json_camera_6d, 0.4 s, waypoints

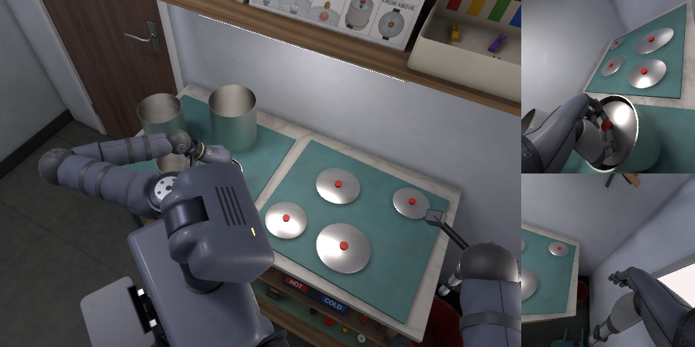R 398 196 701, -1 60 80, 86 -41 31, 96, tips 15 -12 123, 21 106 124, 4 106 125, -13 107 122, -28 104 102. L -125 4 1219, 6 56 82, -96 25 -10, 7, tips 18 -32 106, 18 -62 108, 7 -45 63, -10 -43 56, -22 -42 51. Base. Camera 1113, 1 -59 -80
{"right": {"position": [0.398, 0.196, 0.701], "rotation": [-0.510, -0.694, 0.509, 0.860, -0.406, 0.309], "gripper": 0.096, "thumb": [0.015, -0.012, 0.123], "index": [0.021, 0.106, 0.124], "middle": [0.004, 0.106, 0.125], "ring": [-0.013, 0.107, 0.122], "little": [-0.028, 0.104, 0.102]}, "left": {"position": [-0.125, 0.004, 1.219], "rotation": [0.260, 0.788, -0.559, -0.964, 0.247, -0.100], "gripper": 0.007, "thumb": [0.018, -0.032, 0.106], "index": [0.018, -0.062, 0.108], "middle": [0.007, -0.045, 0.063], "ring": [-0.010, -0.043, 0.056], "little": [-0.022, -0.042, 0.051]}, "base": [0.000, 0.000, 0.000]}

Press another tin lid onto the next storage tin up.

{"right": {"position": [0.398, 0.196, 0.701], "rotation": [-0.510, -0.694, 0.508, 0.860, -0.406, 0.309], "gripper": 0.096, "thumb": [0.015, -0.012, 0.123], "index": [0.021, 0.106, 0.124], "middle": [0.004, 0.106, 0.125], "ring": [-0.013, 0.107, 0.122], "little": [-0.028, 0.104, 0.102]}, "left": {"position": [-0.125, 0.005, 1.220], "rotation": [0.260, 0.788, -0.559, -0.964, 0.247, -0.100], "gripper": 0.014, "thumb": [0.018, -0.026, 0.107], "index": [0.018, -0.068, 0.109], "middle": [0.007, -0.044, 0.064], "ring": [-0.010, -0.043, 0.056], "little": [-0.021, -0.041, 0.051]}, "base": [0.000, 0.000, 0.000]}
